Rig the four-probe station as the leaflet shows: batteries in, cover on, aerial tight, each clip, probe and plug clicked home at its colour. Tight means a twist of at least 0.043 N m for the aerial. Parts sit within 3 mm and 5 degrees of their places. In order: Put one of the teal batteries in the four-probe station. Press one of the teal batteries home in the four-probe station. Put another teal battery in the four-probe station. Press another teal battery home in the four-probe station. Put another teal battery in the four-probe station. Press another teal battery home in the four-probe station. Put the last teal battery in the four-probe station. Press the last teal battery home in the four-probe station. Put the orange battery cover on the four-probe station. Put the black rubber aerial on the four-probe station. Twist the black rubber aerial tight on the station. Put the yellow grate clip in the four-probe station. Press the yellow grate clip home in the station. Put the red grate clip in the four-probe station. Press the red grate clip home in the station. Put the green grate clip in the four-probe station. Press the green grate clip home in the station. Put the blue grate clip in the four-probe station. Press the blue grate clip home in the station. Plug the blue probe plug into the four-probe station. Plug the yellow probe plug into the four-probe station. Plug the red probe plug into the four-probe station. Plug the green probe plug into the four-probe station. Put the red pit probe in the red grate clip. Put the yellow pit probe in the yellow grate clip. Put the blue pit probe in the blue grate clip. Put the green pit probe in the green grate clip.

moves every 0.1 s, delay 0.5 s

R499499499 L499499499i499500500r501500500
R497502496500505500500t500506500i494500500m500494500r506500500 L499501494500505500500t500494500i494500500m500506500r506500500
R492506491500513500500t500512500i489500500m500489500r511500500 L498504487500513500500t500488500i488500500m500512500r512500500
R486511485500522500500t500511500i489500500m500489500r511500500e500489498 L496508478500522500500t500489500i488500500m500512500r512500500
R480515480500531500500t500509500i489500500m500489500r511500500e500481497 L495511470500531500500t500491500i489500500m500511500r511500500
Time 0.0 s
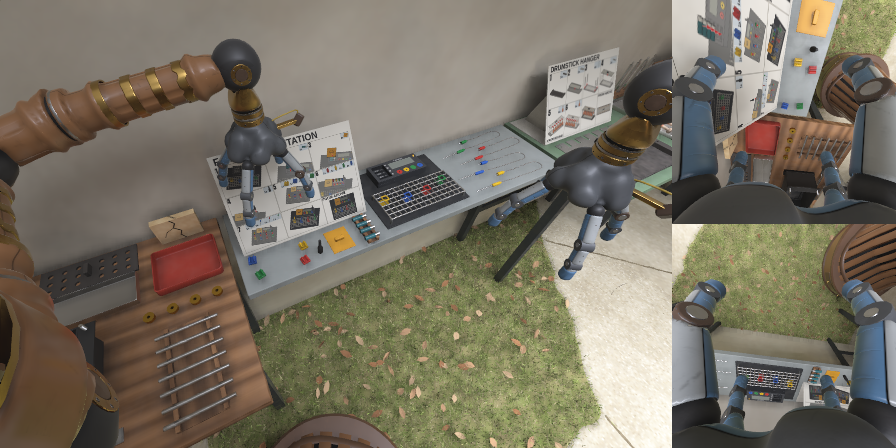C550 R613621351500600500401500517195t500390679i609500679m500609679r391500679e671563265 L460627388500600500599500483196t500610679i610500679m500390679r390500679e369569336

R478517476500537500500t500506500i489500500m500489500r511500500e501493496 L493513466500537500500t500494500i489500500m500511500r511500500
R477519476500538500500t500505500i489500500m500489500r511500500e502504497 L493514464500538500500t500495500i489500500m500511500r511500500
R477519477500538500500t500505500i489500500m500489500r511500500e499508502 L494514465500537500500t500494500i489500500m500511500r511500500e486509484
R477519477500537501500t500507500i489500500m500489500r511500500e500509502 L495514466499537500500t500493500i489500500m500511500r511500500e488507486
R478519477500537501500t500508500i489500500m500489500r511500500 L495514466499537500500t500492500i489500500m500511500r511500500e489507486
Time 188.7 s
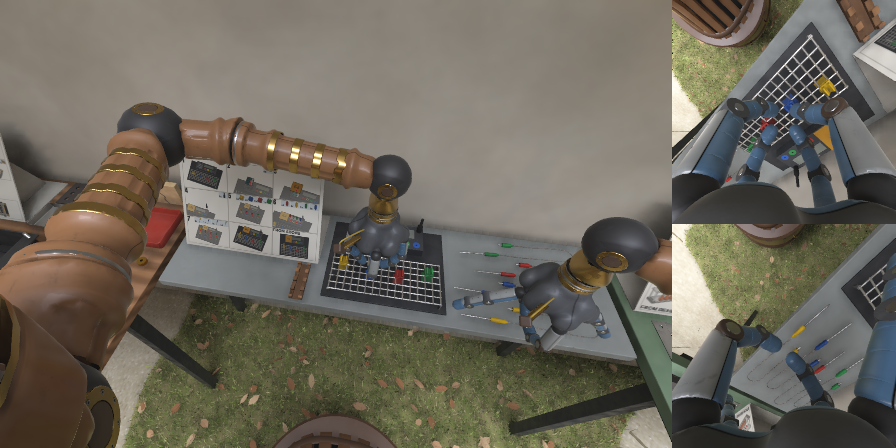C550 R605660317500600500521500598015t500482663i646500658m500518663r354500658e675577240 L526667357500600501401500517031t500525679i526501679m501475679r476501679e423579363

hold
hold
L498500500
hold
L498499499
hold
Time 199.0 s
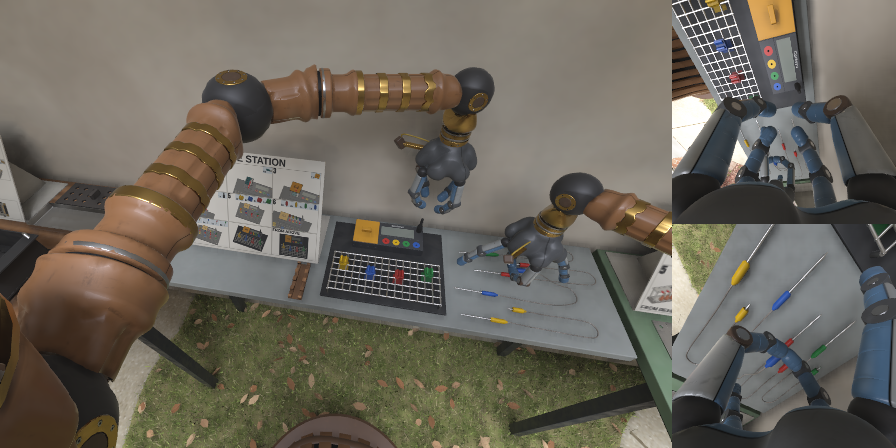C550 R617674356500600500520500598000t500494661i627500671m500508661r372500671e668585267 L564639388500600500461500592038t500529679i529500679m500471679r471500679e462563364

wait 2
Ri490500505r510500505
hold
Ri490500505r510500505
Ri490500504r508500504
Ri490500504r507500503
Ri490500504
Ri490500504r503500501
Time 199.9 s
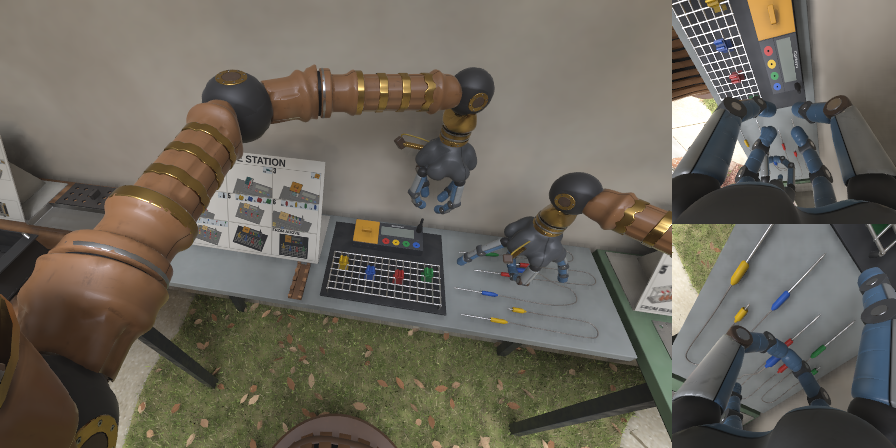C550 R617674356500600500520500598000t500494661i620500675m500508661r379500674e668585267 L564639388500600500461500592038t500529679i529500679m500471679r471500679e462563364

Rr503500501
hold
hold
R497497499501494497500 Lt500496500i496500500m500504500r504500500
R494496499501486494500 Lt500498499i496500498m500504498r505500498
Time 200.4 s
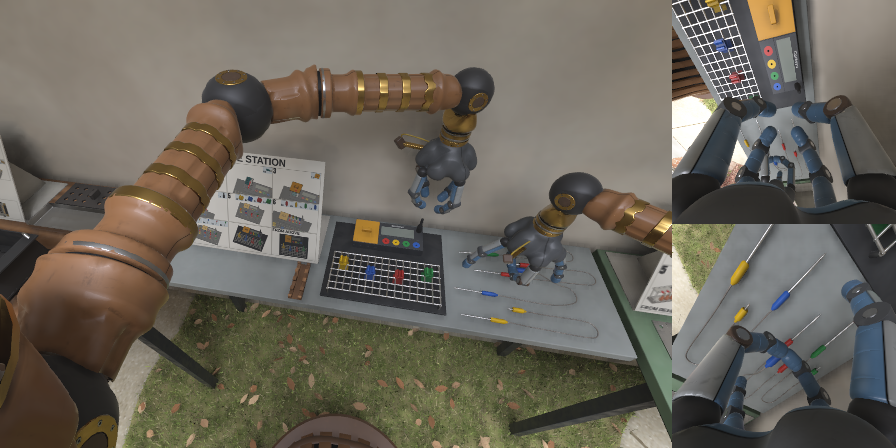C550 R617674356500600500520500598000t500494661i607500680m500508661r388500678e668585267 L564639388500600500461500592038t500529679i529500679m500471679r471500679e462563364

R491495499500478490500e496482520 Lt500499500i499500500m500502500r503500500
R490493499501472487500e494477524 Lt500499500i499500500m500501500r502500499
R489488499503469484500e494474522 Lt500496499i494500498m500506498r507500498
R488483498505469482500e494472520 Lt500500501i501500500m500499500r500499500
R489479497509470480500e495472515 L499499498t500498499i496500498m500505498r505500498e504503500
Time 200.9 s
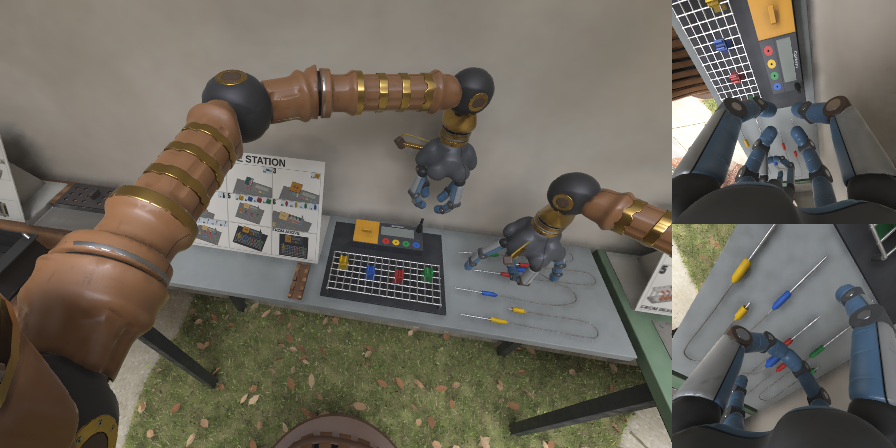C550 R616673356504600501510499599000t500494661i602500682m500508661r390500679e668583269 L564639388500600500461500592033t500527678i526500678m500474679r474500679e462563364

R490477497512471479500e496473511 L500499498t500500501i502500502m500498502r497500502e504500499
R489476497513471479500e495475510 L508497497t500498499i498500499m500502499r503500499
R489478497514473480500e494475510 L518496496t500495498i493500497m500507497r507500497
R490480497517479481500e493481513 L529494494t500500501i501500501m500499501r498500501
R490482497520484483500e493495514 L536493493
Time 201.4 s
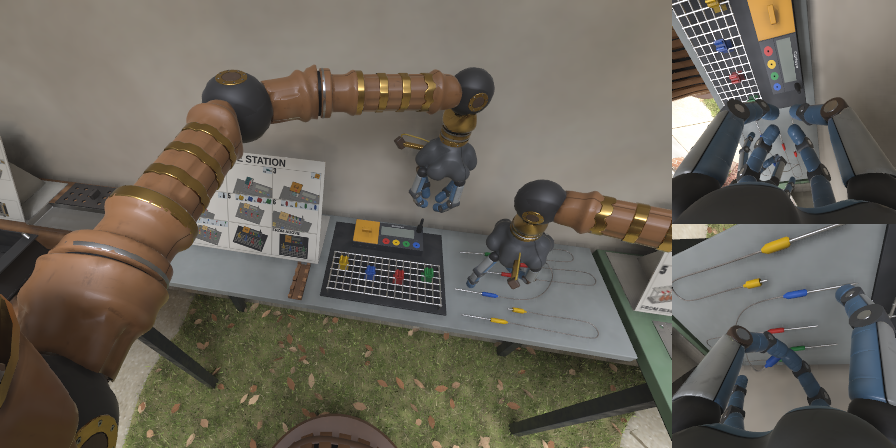C550 R612667356530593519454497589000t500494661i602500682m500508661r390500679e666568278 L564640388500600500461500592030t500525678i524500677m500476677r477500678e462564364

R490485497522487485500e493510514 L540493493
R490487497523488485500 L543492492t500501500
R490489498523488485500i499500500 L544492491
R489492498523490486500 L541492492
R488496498524493488500i499500500 L537493493e546499476
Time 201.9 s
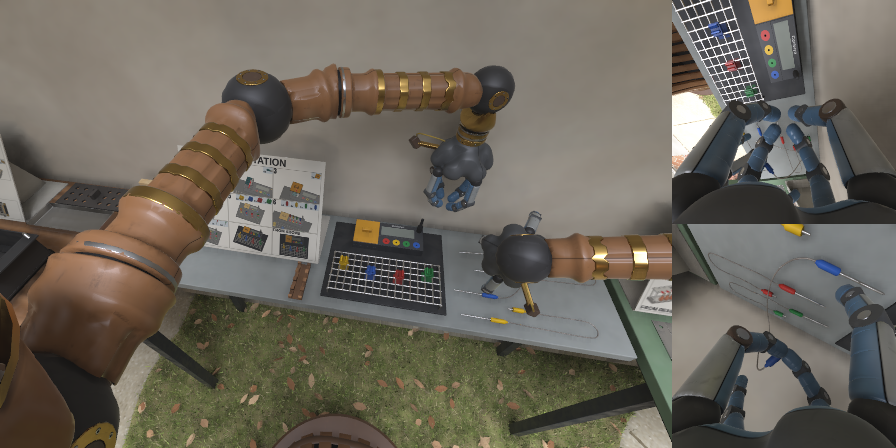C550 R608654357543567561419499559000t500494661i602500682m500508661r390500679e663557284 L576638386499600499461500592026t500524679i523500678m500478678r478500678e475562361

R489499501523495490500i498500500e493550506 L533494492e541497475
R491501507519496491500e502555486 L526494488m497498500
R498502512514497492500i498500500e506545477 L516495483
R504501517e508526476 L502496481
R507501521e508514478 L492499479
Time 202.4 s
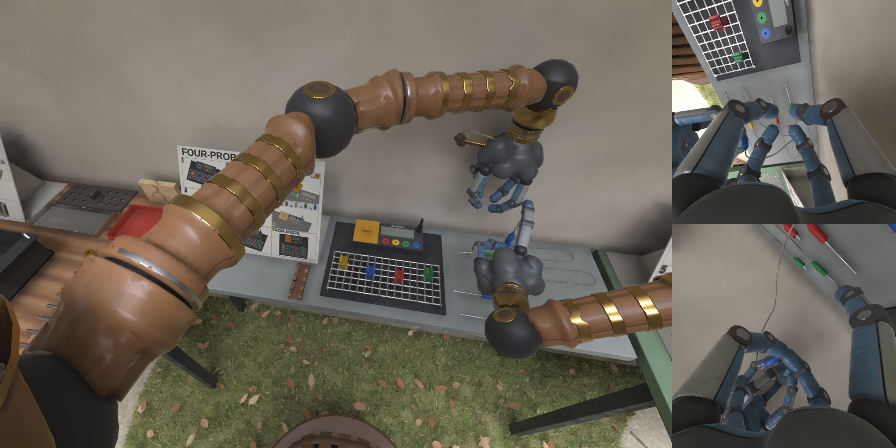C550 R602647357540523589409500541000t500494661i601500682m500508661r391494679e657570293 L599634383499600499461501592028t500524679i524500679m503477678r476500679e499562351

R507500520e508510479 L489499482
R506500516500500500500i497500500e507511480 L491501485
R506501509e505511483 L495505489
R504501504e503508488 L497509493
Ri497500500 L498510497
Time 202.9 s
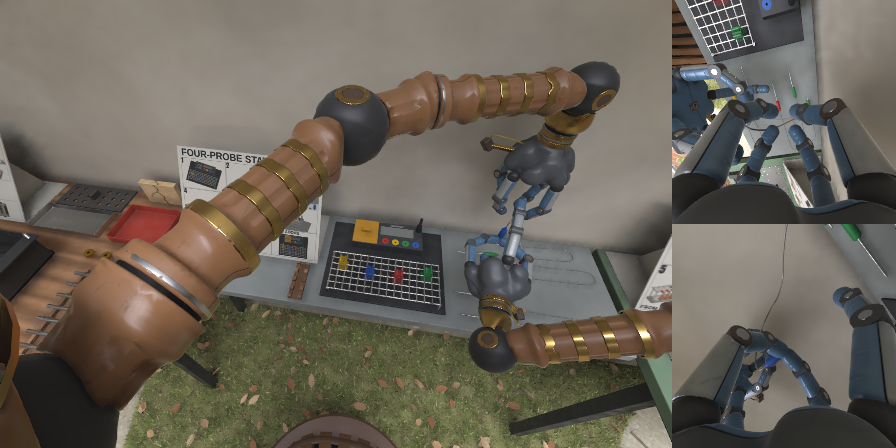C550 R601647365537500593407501537000t500494661i598500682m500508661r390500679e660589284 L606632374500600500461500592030t500524679i524500679m500475678r476500679e504561348

Ri497500500 L498509499
Ri497500500 L498507499
R499499500 L498504499
hold
hold
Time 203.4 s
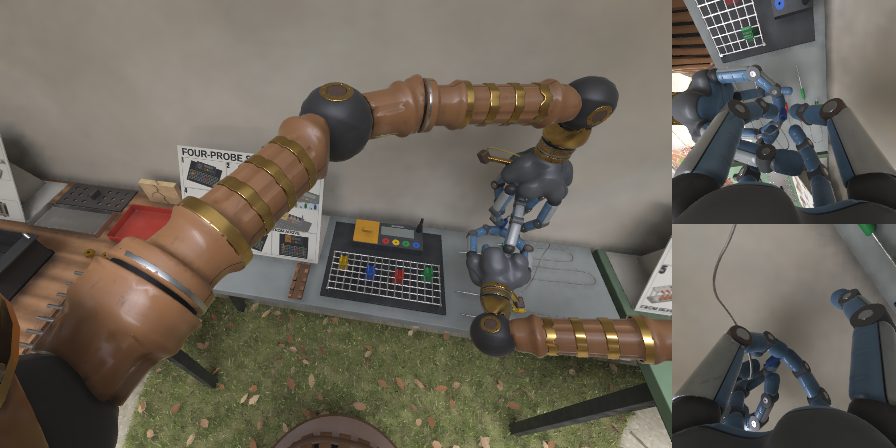C550 R604647370537500593407501537000t500494661i595500682m500508661r390500679e662594277 L604636370500600500461500592030t500524679i524500679m500475678r476500679e501562350

hold
hold
hold
L498498499
L498497499
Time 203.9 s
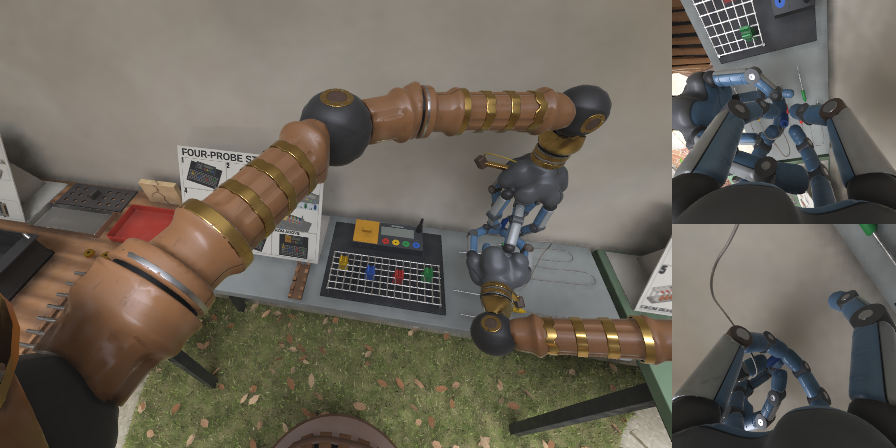C550 R604647370537500593407501537000t500494661i592500682m500508661r390500679e662594276 L604638369500600500461500592030t500524679i524500679m500475678r476500679e501564350

hold
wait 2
Lt500496500i496500500m500504500r505500500
L499500500t500495500i495500500
Lt500495500i495500500m500504500r506500500
Lt500495500i495500500m500505500r506500500
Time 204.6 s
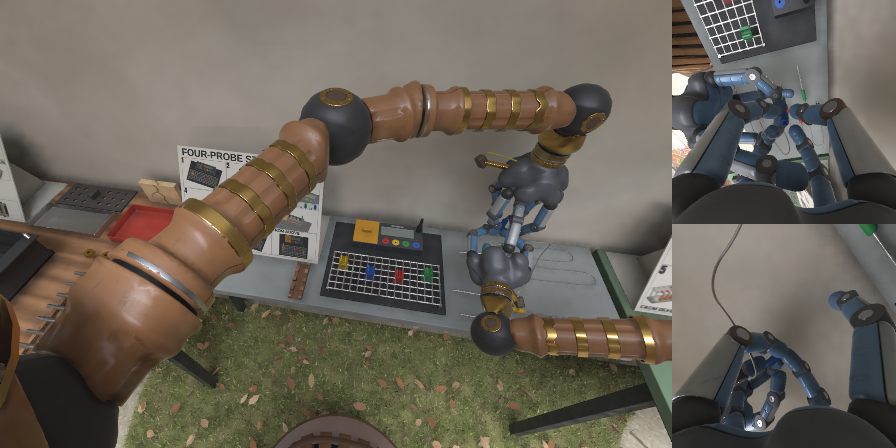C550 R604647370537500593407501537000t500494661i592500682m500508661r390500679e662594276 L604638370500600500461500592030t500524679i524500679m500475678r476500679e501563350

Lt500495500i495500500r506500500
Lt500495500i495500500m500505500r506500500
Lt500495500i494500500m500505500r506500499
Lt500499500i494500500m500505500r507500499
Lt500501500i499500499m500505500r501500499
L498499499t500496498i494500497m500504498r505500497
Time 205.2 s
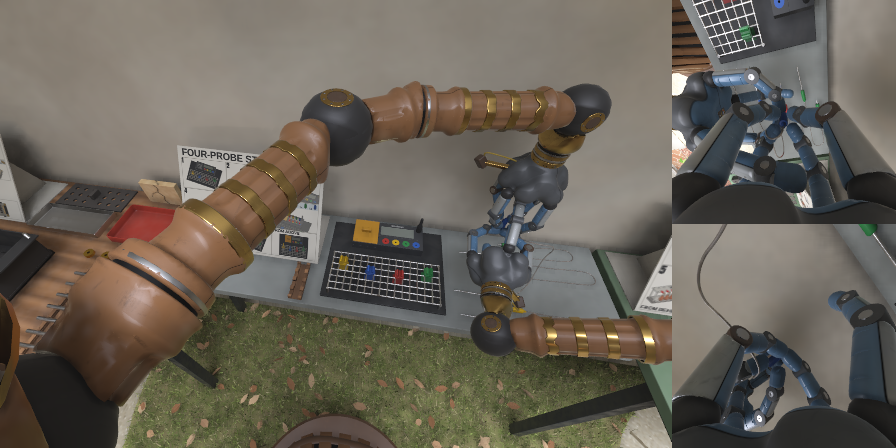C550 R604647370537500593407501537000t500494661i592500682m500508661r390500679e662594276 L604638370500600500461500592018t500518679i519500679m500480679r482500679e501564350

Lt500491496i488500493m500509494r511500493
Lt500488494i483500491m500514491r517500491
Rt500494502i534500489m500504502r471500485 Lt500486492i479500488m500518489r521500488
Rt500486502i553500476m500511502r465500480 Lt500482489i473500482m500525484r527500482
Rt500485502i538500484m499513503 Lt500481488i472500481m500526483r528500481
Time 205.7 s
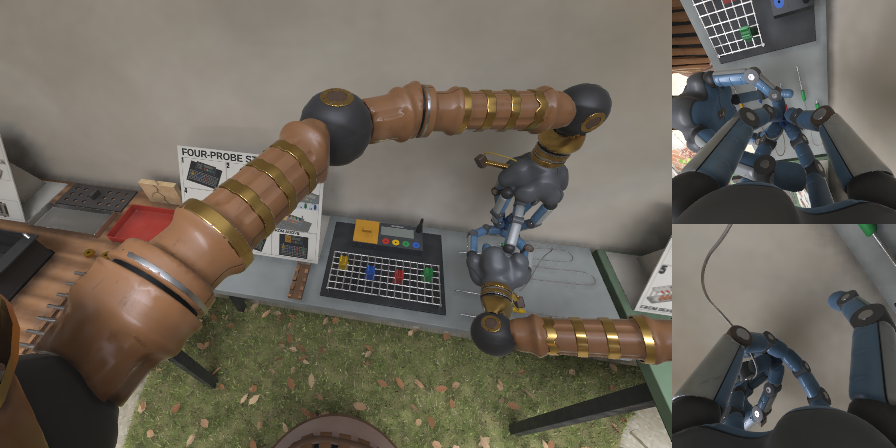C550 R604647370537500593407501537000t500494661i592500682m500508661r390500679e662594276 L604638370500600500461500592010t500515679i516500680m500486680r486500680e501564350

Rt500493500i520500487m500508501r487500490
Rt500500499i510500492m500502500r487500488
Rt500502500
R498498498t500502500m500498500r488500489 L499499499
R497501496r487500489e500507495 L499495500
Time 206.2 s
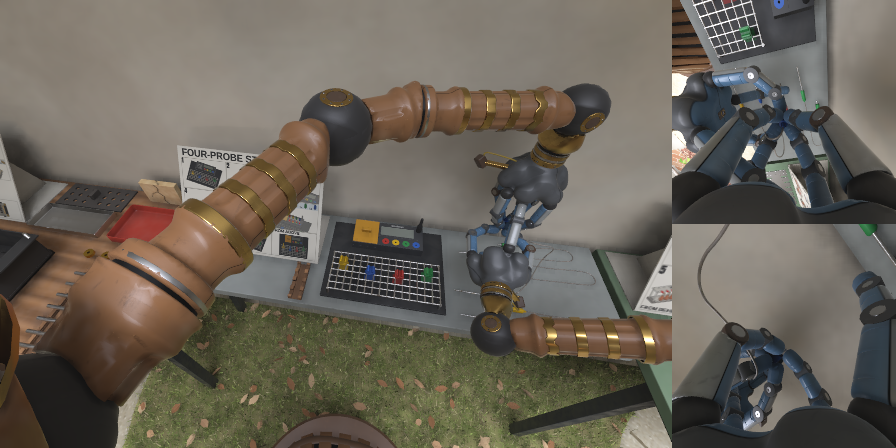C550 R604647370537501593407501537015t500482663i636500666m500516663r364500666e662594276 L604638370500600500461500592007t500513679i514499679m500486678r488499679e501564350

R496504493m500499500r487500489e500515489 L498489500
R495504488r490500490e501521481 L498485499
R492502482r498500497e502524474 L498485498
R489500473r503500503e501529465 L498490499
R486500468r503500502e499533459
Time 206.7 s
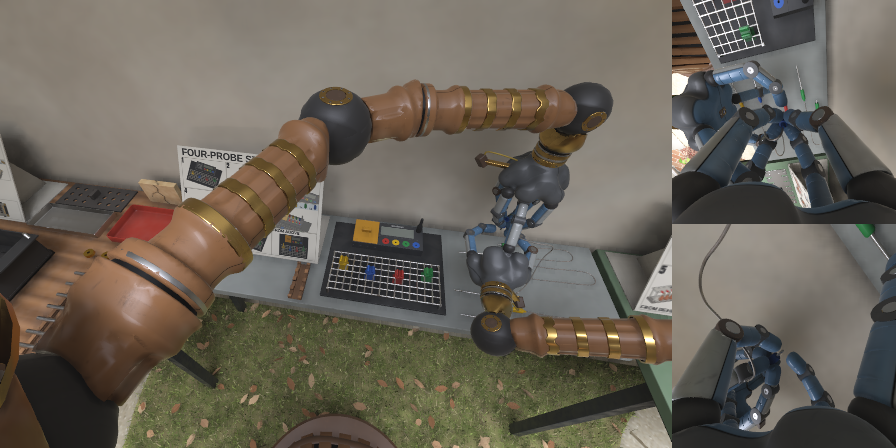C550 R604648370537501593407501537016t500482663i646500658m500518663r358500661e663595275 L604637370500600500461500592007t500512679i514499679m500486678r488499679e501563350

R487500471e498530460
R490499478r498500498e497523467
R494499488r497500497e498512481
R497500496r497500497
Rr496500496
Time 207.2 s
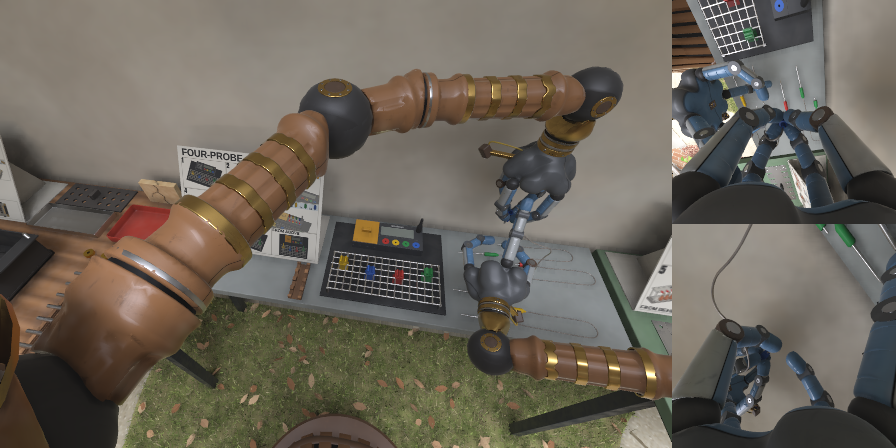C550 R599649359537501593407501537016t500482663i646500658m500518663r355500658e663609259 L604631370500600500461500592007t500512679i514499679m500486678r488499679e501560350

Rr497500497
Rr497500497 L498497498
L494489499
Rr497500497 L489479502500499500500
Rr497500497 L482466505500497500500
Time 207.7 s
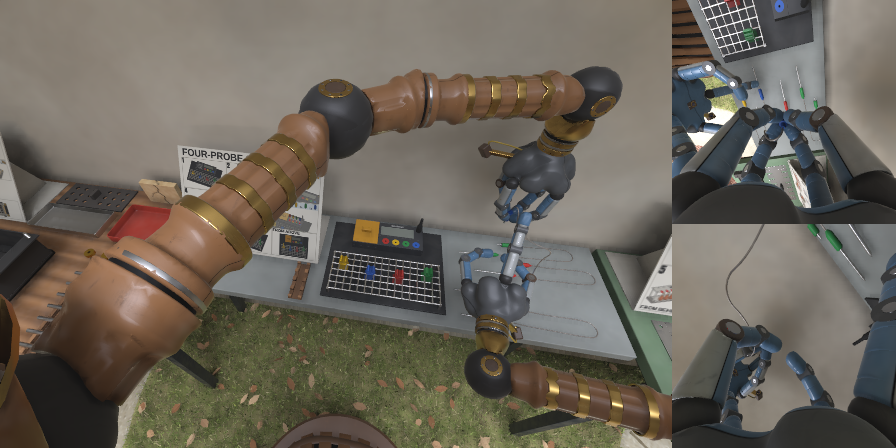C550 R597649353537500593407501537016t500482663i646500658m500518663r358500661e662616250 L604632370500600500461500592007t500512679i514499679m500486678r488499679e501560350

Rr497500497 L475458507500497500500e482477507
Rr497500497 L463463511500497500500e471478512
Rr497500497 L452475514499496501500e460486515
L445490517499496501500e454496517
Rr495500496 L446504518499496501500e453503515
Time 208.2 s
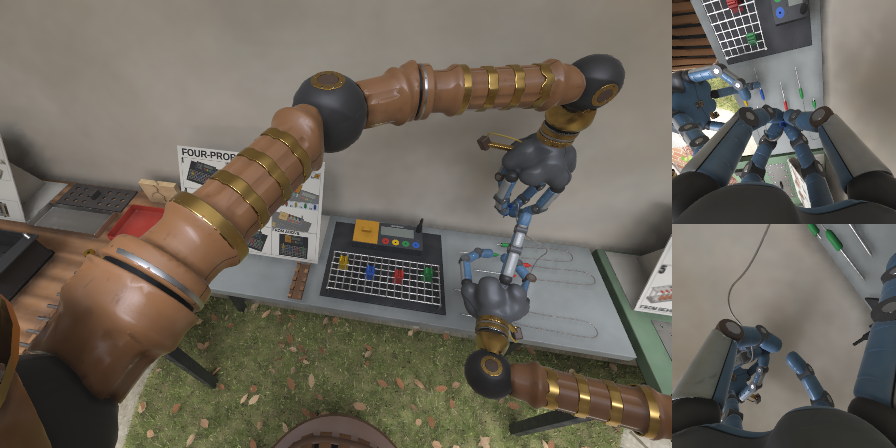C550 R597649353537500593407501537016t500482663i646500658m500518663r360500663e662616251 L600623371500600500459500591007t500512679i514499679m500486678r488499679e496556352

R499499499 L458527513499496501500e466517512
L474547507499496501500e479527508
Rr495500496 L485557504499496501500e489531505
Rr495500496 L488559503500497500500e493532504
L488559502500497500500e494532503
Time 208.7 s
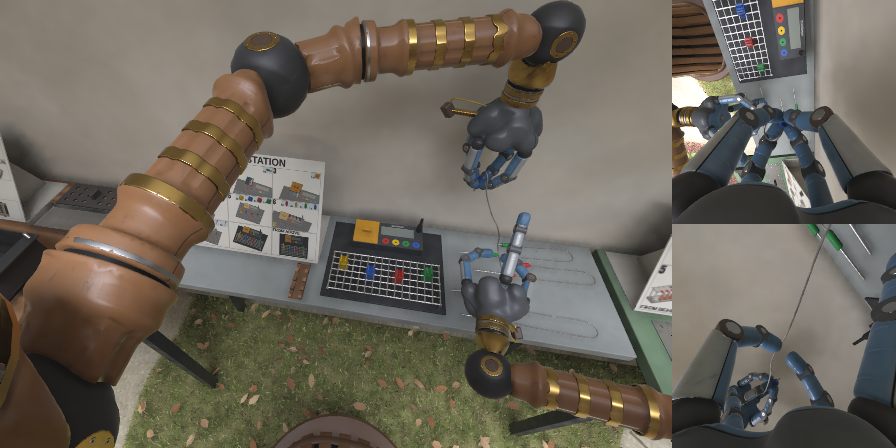C550 R597649353537500593407501537016t500482663i646500658m500518663r363500665e662616251 L576613380500600500453499588007t500512678i514499679m500486678r488499679e473549361

L488558502500496500500e496532501
Rr498500498 L488554502500496500500e497530500
L490548502
L492537501501498500500
L495525500
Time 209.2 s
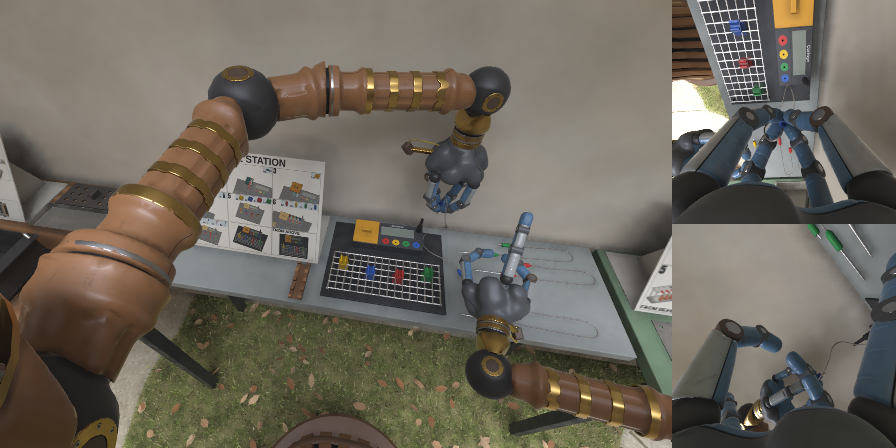C550 R597649353537500593407501537016t500482663i646500658m500518663r356500659e662615250 L566643383499600499447500585007t500512678i514499679m500486678r488499679e464565364

L497510499
L498502498
hold
hold
L499504500
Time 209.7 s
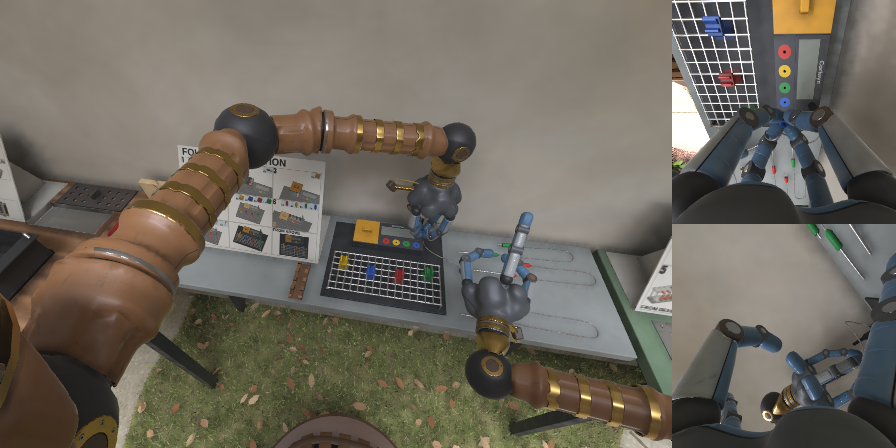C550 R597649353537500593407501537016t500482663i646500658m500518663r356500659e662615250 L562667384498600499443500582007t500512678i514499679m500486678r488499679e462578363

L499510501500499499500
L499511500
L499509500e505503499
L499506499
L499504499
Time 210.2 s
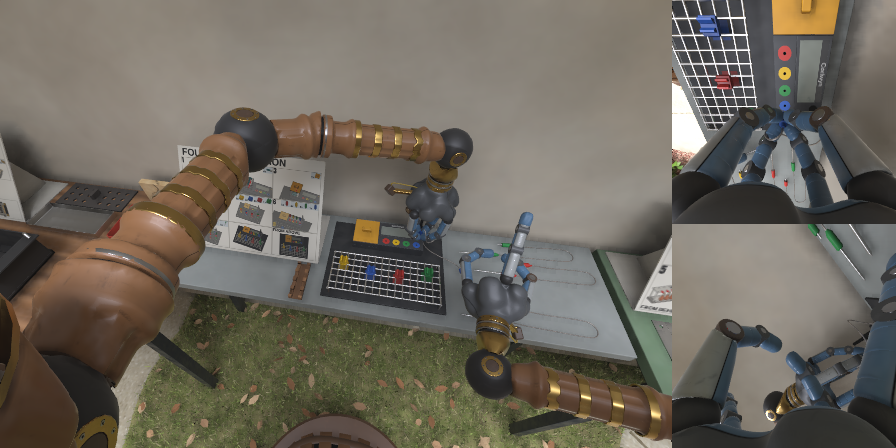C550 R597649353537500593407501537016t500482663i646500658m500518663r356500659e662615250 L562668384498600499443499582007t500512678i514499679m500486678r488499679e462579364

L499504499
L499503499
L499501499
hold
hold
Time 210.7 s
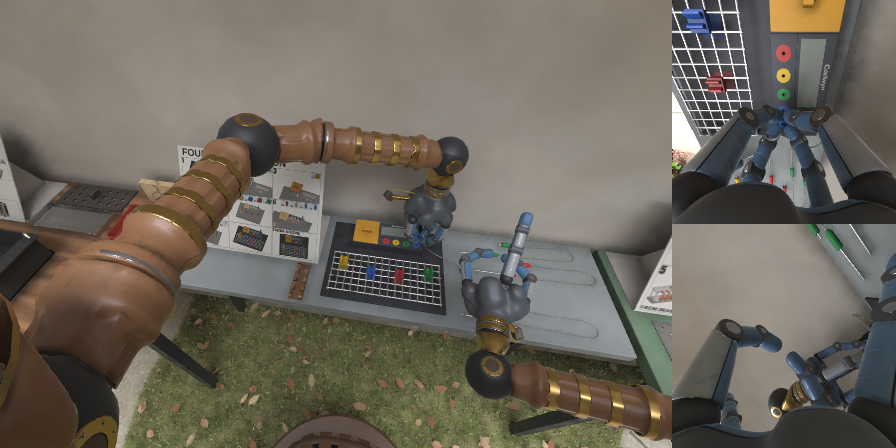C550 R597649353537500593407501537016t500482663i646500658m500518663r356500659e662615250 L562674384499600499442500582007t500512678i514499679m500486678r488499679e463581363

L499503499
L499505499
L499507499
L499507500
L498508499
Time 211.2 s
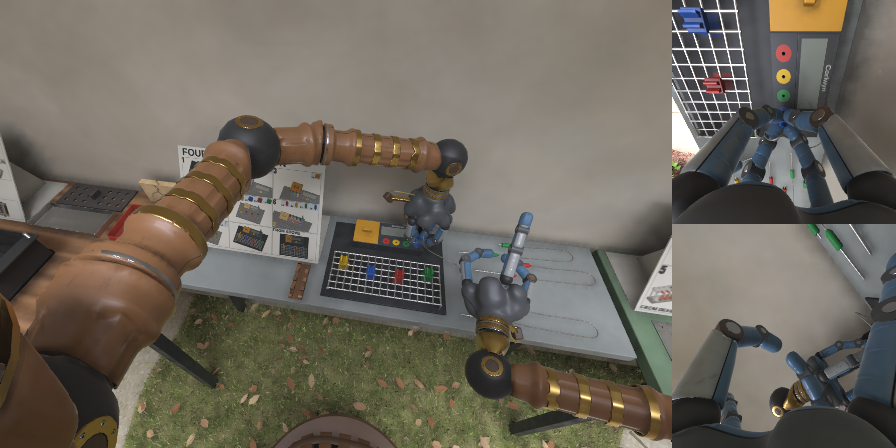C550 R597649353537500593407501537016t500482663i646500658m500518663r356500659e662615250 L562674384499600499442500582007t500512678i514499679m500486678r488499679e463582363

L498509499
L498509499
L499505499
hold
hold
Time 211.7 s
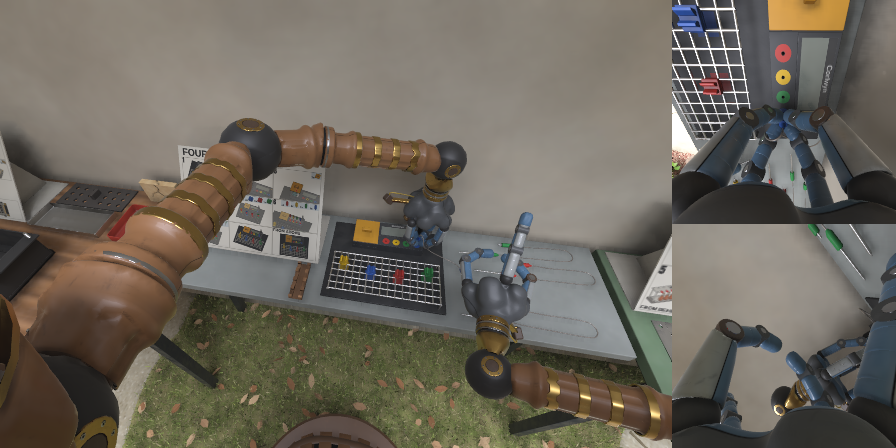C550 R597649353537500593407501537016t500482663i646500658m500518663r356500659e662616251 L562676385499600499442500581007t500512678i514499679m500486678r488499679e463583363

hold
R506498501493501503500 L499502499t500485490i475501484m500522485r524501484
R513497503486502506500 L499499500t500495496i489501492m500510493r510501492
R516497503482503508500e510484483 Lt500507499i505501498m500495499r494501498
R516497502480503509500e509483485 Lt500511501i510500500m500490501r488501500
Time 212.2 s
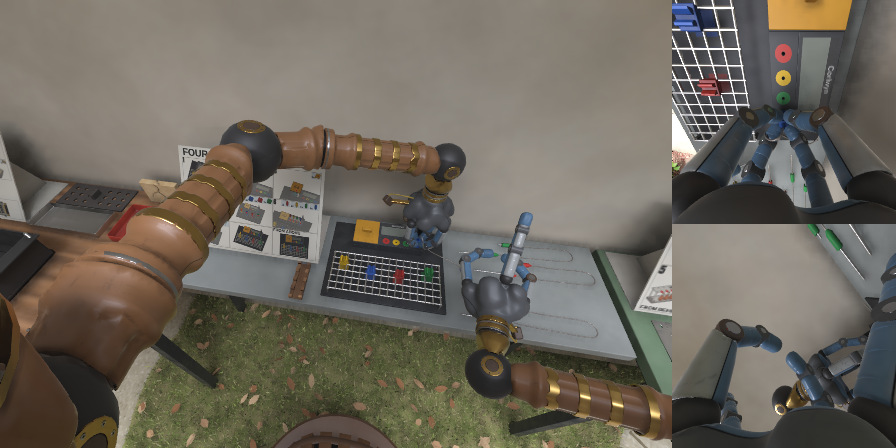C550 R598649353537500593407501537016t500482663i646500658m500518663r356500659e662616251 L562677385499600499442500581006t500512678i514499679m500486678r488499679e463584363

R516496502479503510500 L498498499500500500500t500512501i511500500m500488501r487500501
R516496503480505510500 L498495499t500507502i508500502m500491502r491500502
R515497503481508512500 L499491500t500502500i503500501m500497501r497500501
R514498503481510513500 L499488499
R513499503481511513500 L499487499i499500500
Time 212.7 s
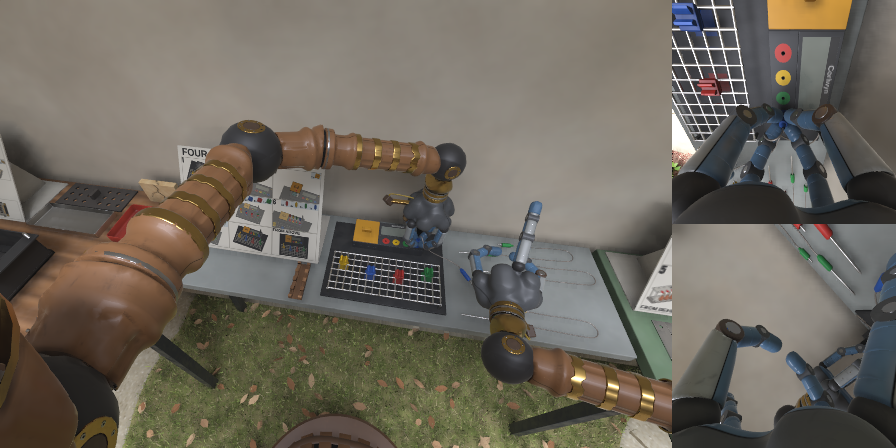C550 R604649355539527588409500541016t500482663i646500658m500518663r356500660e666608245 L562677385499600499442500581016t500518678i518500678m500483677r484500677e463584363

R514500502481512513500e499492520 L499486499e501492501
R514500501480513514500 L498485499e502490501
R514501499480516515500 L498484499
R514504493483523518500 L499481499
R514508485487530520500e499499507 L499478499
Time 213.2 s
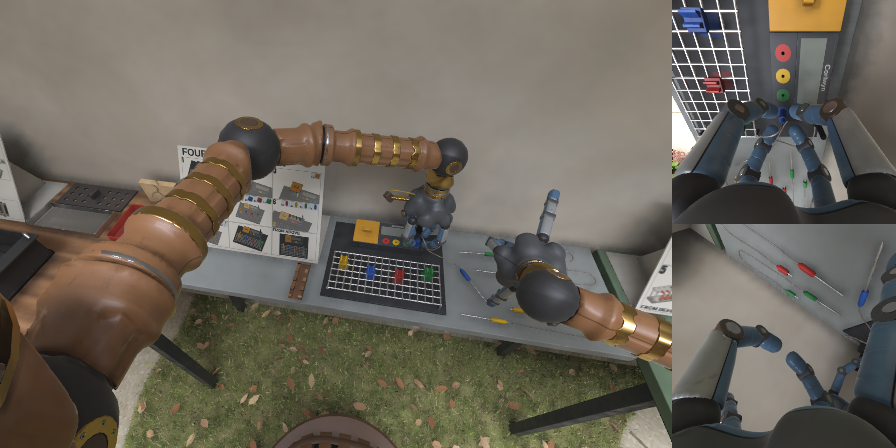C550 R613650356540565565416497554016t500482663i646500658m500518663r356500660e669601248 L562673385499600499442500582030t500525679i525500679m500475679r475500679e462582363

R513511477491535520500e505485497 L500475499500502500500
R512512472493538519500e506490486 L500470501500504499500
R510516472494538519500e502503480 L501462504500509499500
R508522476494536519500e501508477 L502455507500512499500
R506537483495527514500e497518480 L503458507500512499500
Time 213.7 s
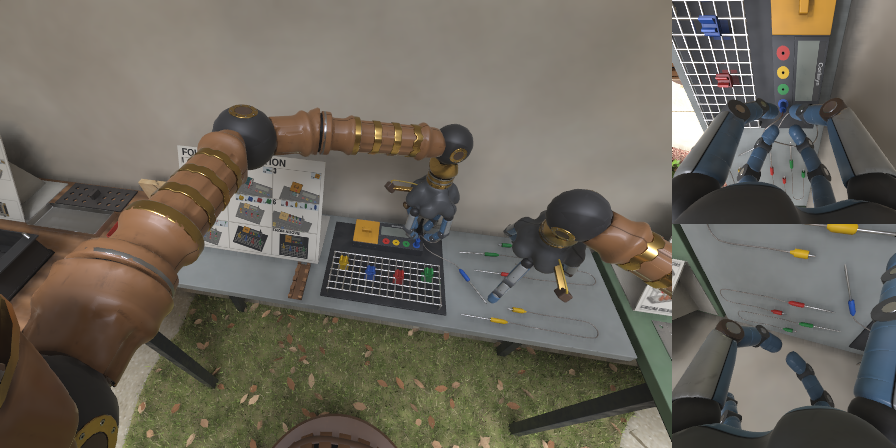C550 R621653352530592526444495583016t500482663i646500658m500518663r356500660e668600255 L562663384499600499442500582030t500525679i524500679m500475679r475500679e461576364

R504550489497516508500e491530485 L502469505500509500500
R501546495498510505500e490529491 L500484503500505500500
R500531498499506503500e492520497 L499494501
R498515499500503501500e496510500
hold
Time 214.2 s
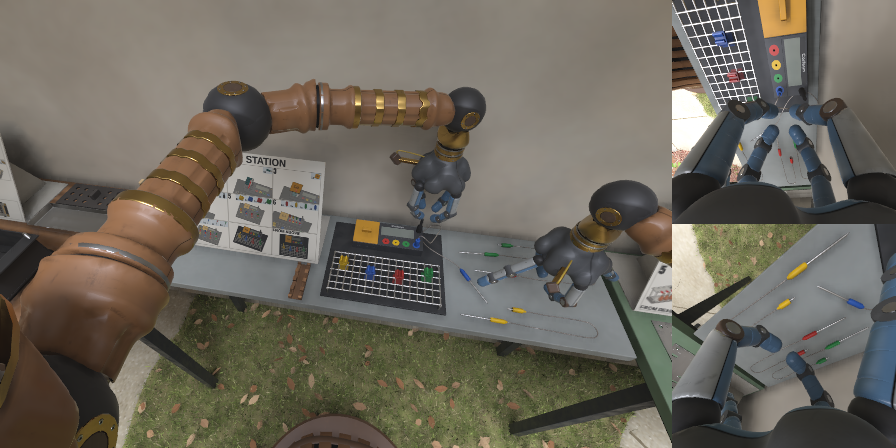C550 R626665339506600503508497600016t500483663i646500658m500518663r356500660e669602244 L563643387500600499457501590030t500525679i524500679m500476679r475500679e461566365

hold
R500499498
hold
hold
hold
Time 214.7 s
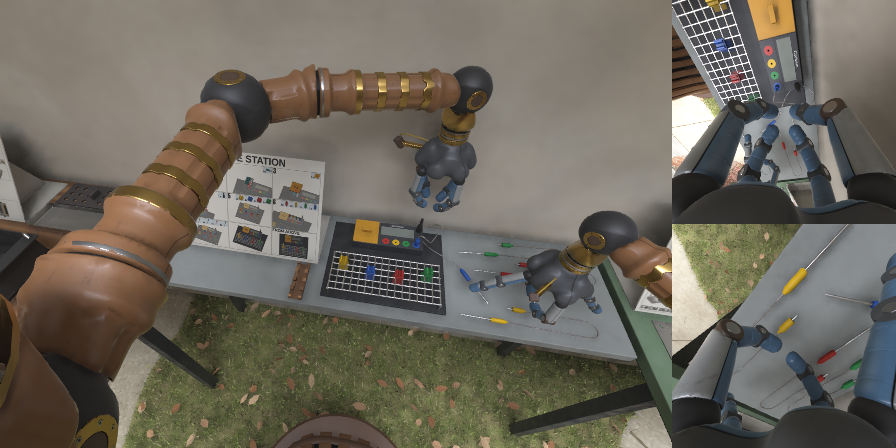C550 R626680338500600500519499598016t500482663i646500658m500518663r356500660e666611240 L564639388500600499461501592030t500525679i524500679m500476679r475500679e461563364

L499500499
hold
hold
hold
R492504499
R484510499
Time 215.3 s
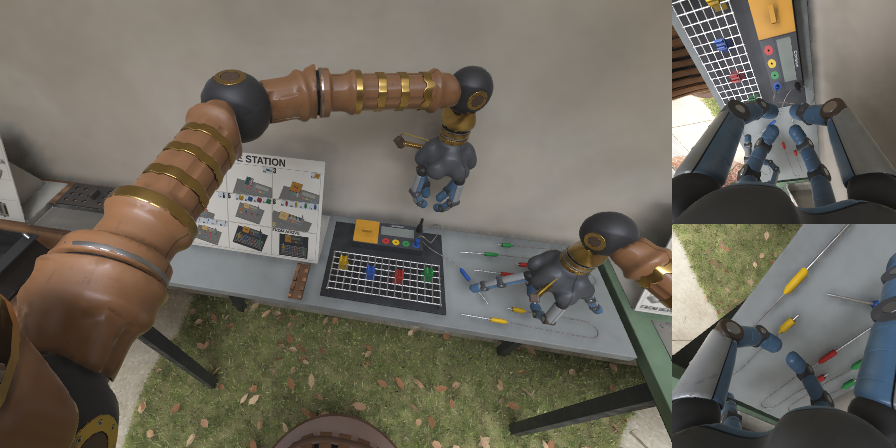C550 R626680338500600501519499598016t500482663i646500658m500518663r356500660e666611240 L564639388500600499461501592030t500525679i524500679m500476679r475500679e461563364

R478515500499500500500
R476516500
R483516499
R492514498
R497511499
R499508499
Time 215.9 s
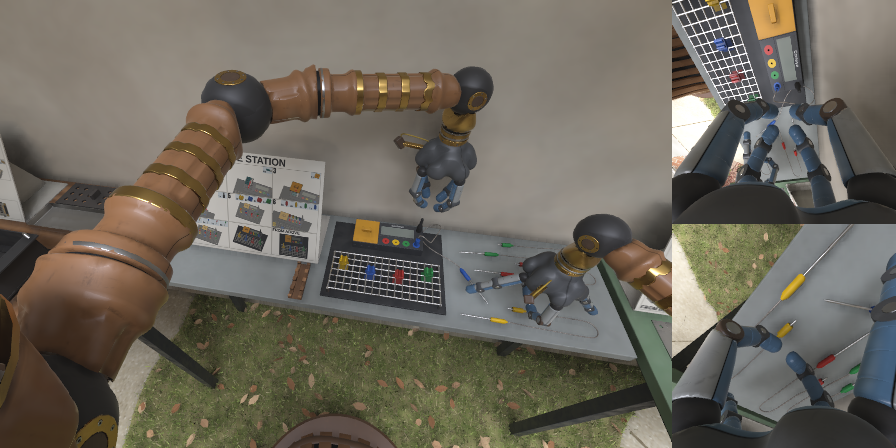C550 R622683337500600500519500598016t500482663i646500658m500518663r356500660e664614243 L564639388500600499461501592030t500525679i524500679m500476679r475500679e461563364

R499504499
R499501499
hold
hold
Rt500505500m500495500r498500498
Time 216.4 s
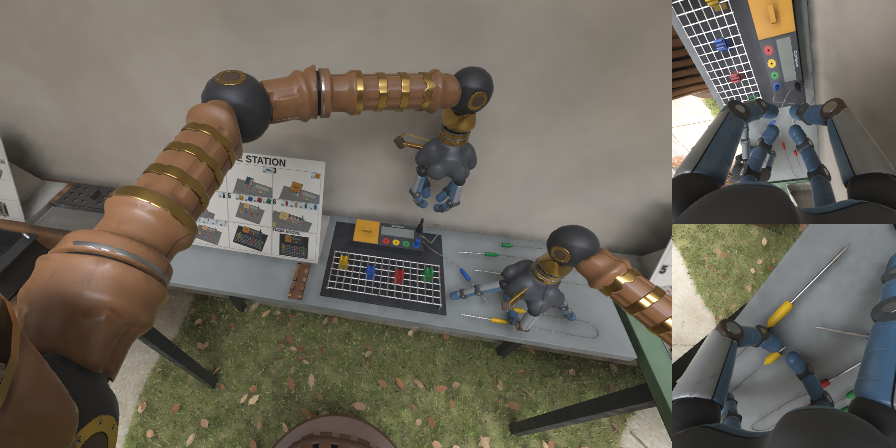C550 R617692337500600500519500598016t500482663i646500658m500518663r356500660e662618244 L564639388500600499461501592030t500525679i524500679m500476679r475500679e462563364

hold
Rt500505500m500495500
Rt500505500m500495500
Rt500504500m500495500
Rt500504500m500496500
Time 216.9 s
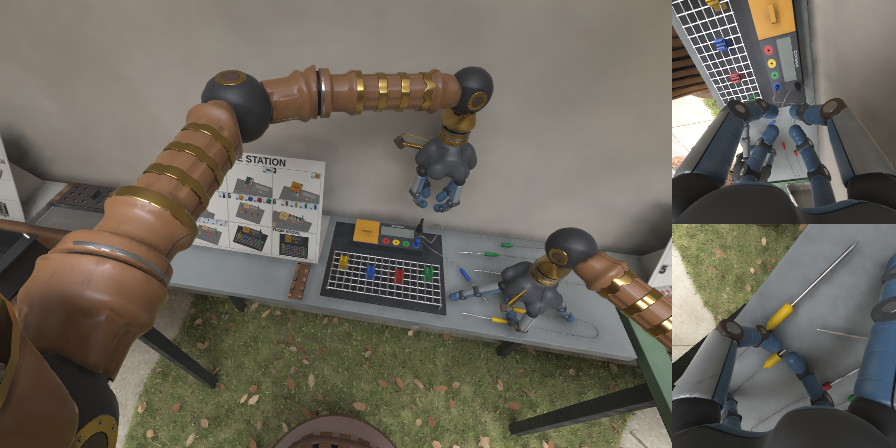C550 R617692337500600500519500598015t500483663i646500658m500517663r356500660e662619243 L564639388500600499461501592030t500525679i524500679m500476679r475500679e462563364

Rt500500499m500499499
Rt500503498i497500503m500496497r499500499
Rt500504497i493500506m500493495r504500503
Ri493500506m500494496r508500506
Rt500503498i492500506m500495497r508500506
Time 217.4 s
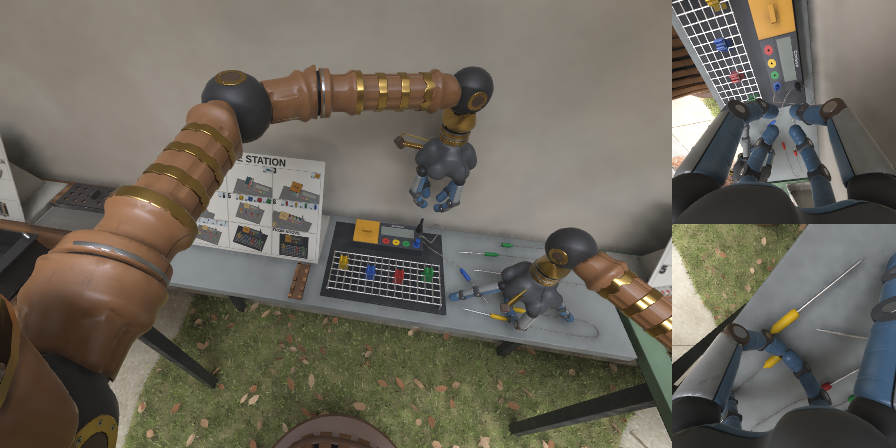C550 R617692337500600500519500598000t500491663i646500658m500510663r357500660e662619243 L564639388500600499461501592030t500525679i524500679m500476679r475500679e462563364

R498499500500499501500i492500506
R498500500i492500506
Rt500503498i492500506m500495497r504500503
Ri492500506r505501504
hold
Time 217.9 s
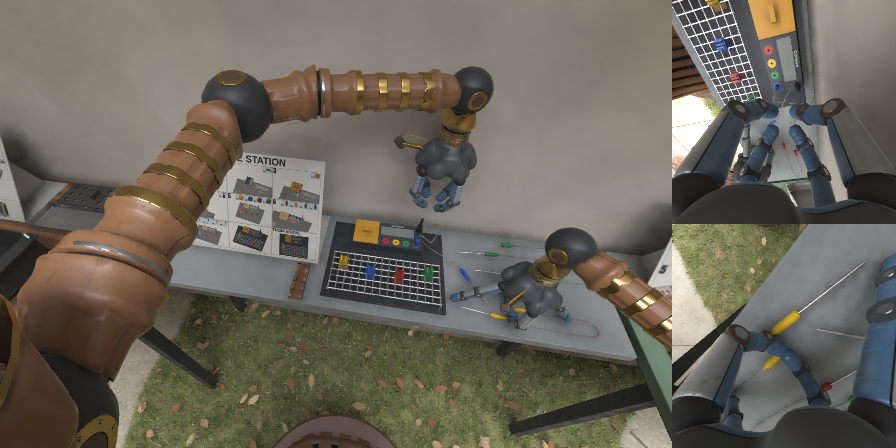C550 R617692337501600500519500598000t500492662i640500662m500508662r362500665e662618244 L564639388500600499461501592030t500525679i524500679m500476679r475500679e462563364

hold
Rr506501504
hold
R499500499t500506496i495500503m500491493r505500504
R499497499500500500500t500507495i496500503m500489492
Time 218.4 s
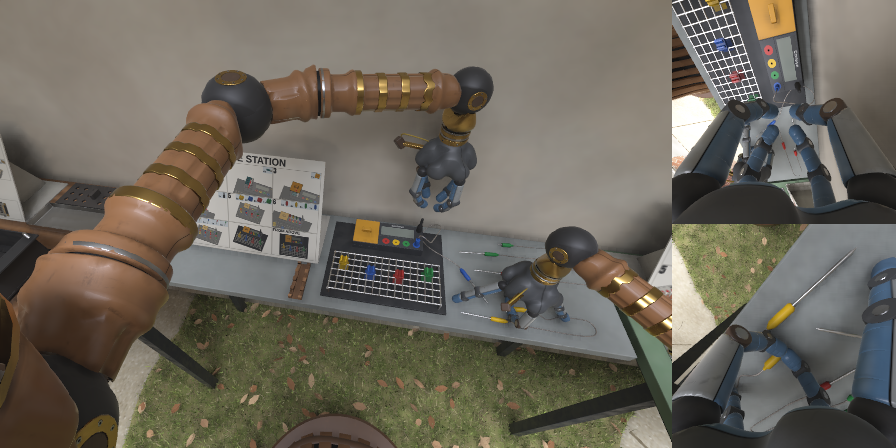C550 R617692338500600500519500598000t500492662i636500666m500508662r365499667e662618244 L564639388500600499461501592030t500525679i524500679m500476679r475500679e462564364

R499494499t500507494m500488491e502495503
R499492500t500507494i496500503
R499489500t500505496i500500499m500492494r501500501
R499487499t500502498i503500498m500496497r498500498
R499482499i506500495r495500496
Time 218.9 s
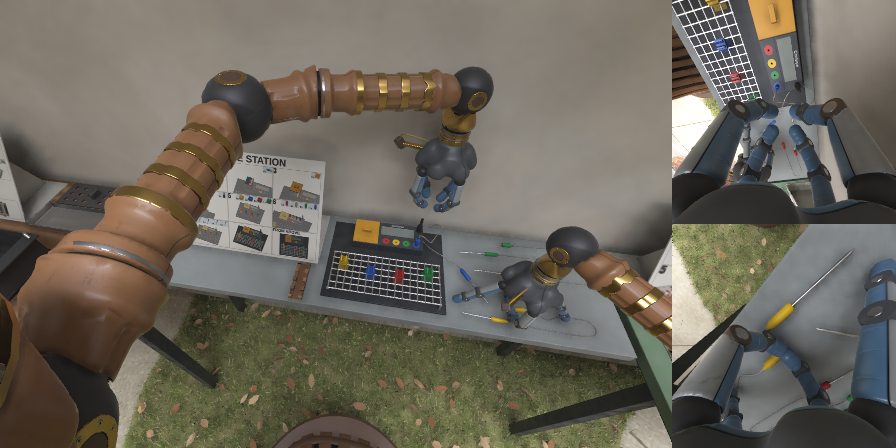C550 R617691337500600500519500598000t500493662i634500668m500508662r364500666e662618244 L564639388500600499461501592030t500525679i524500679m500476679r475500679e462564364

R499474499i508500494r494500495
R498471499i507500494r492500494
R498472500
R499480499
R499491499i507500495r495500496
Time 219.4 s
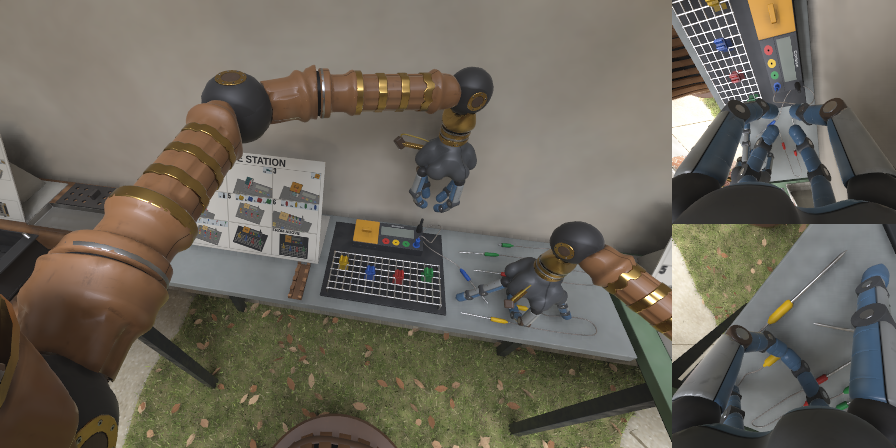C550 R617687337500600500519500598000t500493662i630500671m500507662r368500669e663616244 L564639388500600499461501592030t500525679i524500679m500476679r475500679e462564364

R499498499e501497503
Re501497503
hold
Ri503500497
Ri496500503r504500503
